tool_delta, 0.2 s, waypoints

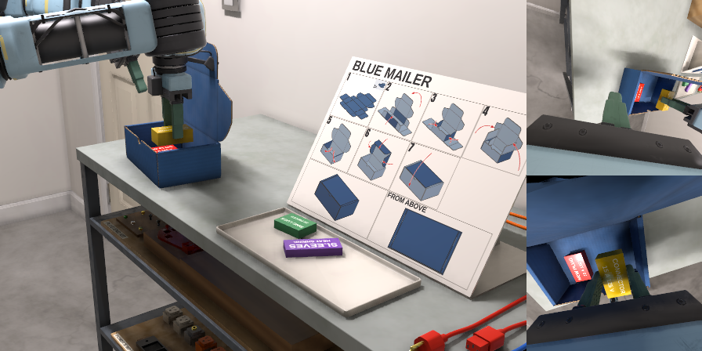R -184 386 1319, 0 100 0, 46 0 -89, 41. L -290 353 1563, 37 86 -36, 41 -50 -77, 0. Base. Camera 486, 0 35 94, 100 0 0

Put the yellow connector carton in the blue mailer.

R500493538500500500494 L500500500500500500501
